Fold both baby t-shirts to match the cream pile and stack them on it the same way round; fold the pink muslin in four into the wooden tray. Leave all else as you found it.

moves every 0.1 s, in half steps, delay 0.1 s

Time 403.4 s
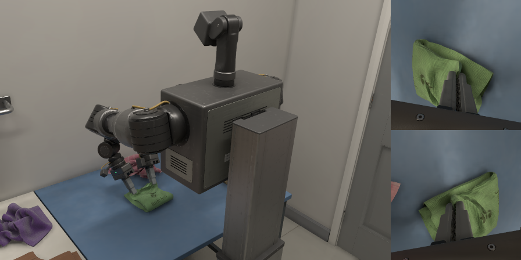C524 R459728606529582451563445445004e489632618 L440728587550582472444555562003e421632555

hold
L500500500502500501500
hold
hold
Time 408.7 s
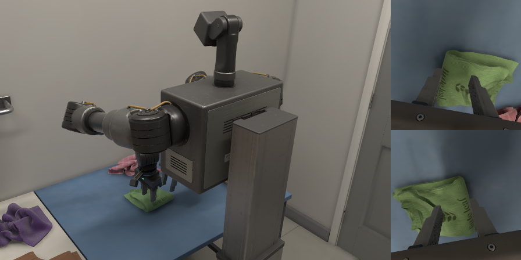C524 R476720586481598499570513430043e506624640 L458720569500598520428486568042e404624544

R500500500
hold
hold
hold
R500514500 L502512501
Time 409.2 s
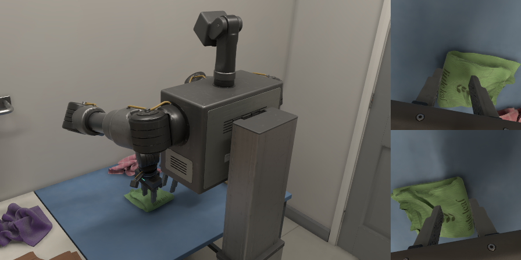C524 R476720586480598500570514430043e506624639 L458720569500598520428486569042e404624544

R499526502 L502526501
R501538503 L504538502
R499538502 L503538504
R499536502500498500500 L501536503
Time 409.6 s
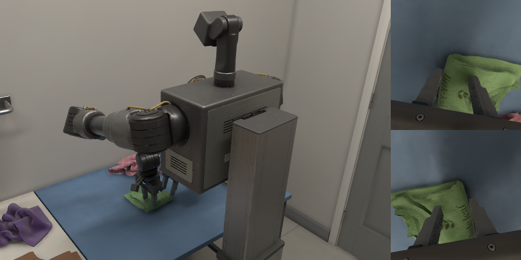C524 R476726587481598500570514430043e507629639 L459726569500598519428486569042e405630543

R499532502 L499532502
R499528502 L499528502502498501500
R500522500 L497520501
R500512500 L500512500
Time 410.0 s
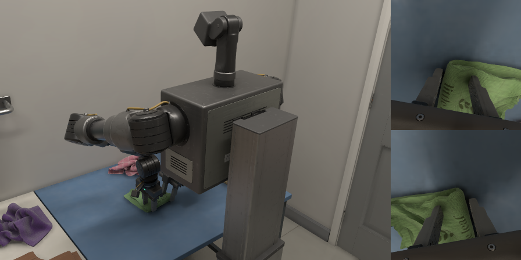C524 R476732587481598500571514431043e509634639 L459732569499598520428486568042e406635541

hold
R500500500
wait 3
R500504500 L499502502
R500506500 L499504502
